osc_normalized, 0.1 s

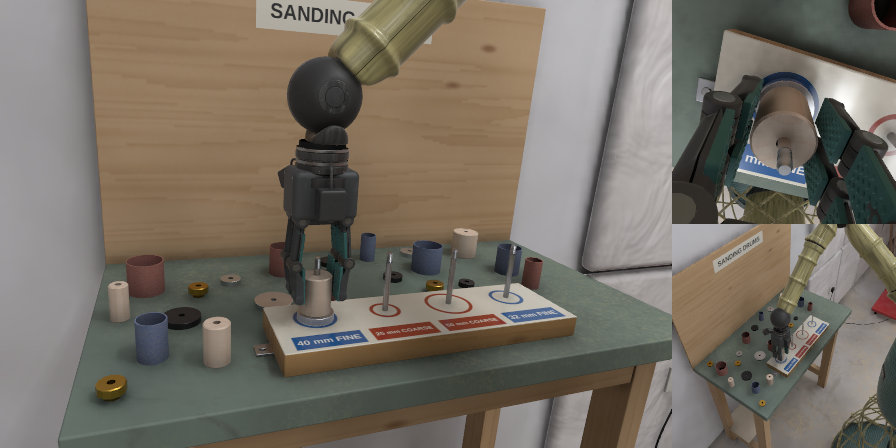R 632 -144 939, 0 0 -100, -40 -92 0, 41. Camera 198 245 1180, 69 -67 -27, -68 -73 5

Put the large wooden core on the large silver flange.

[0.000, 0.000, 0.000, 0.000, 0.000, 0.000, 0.08]
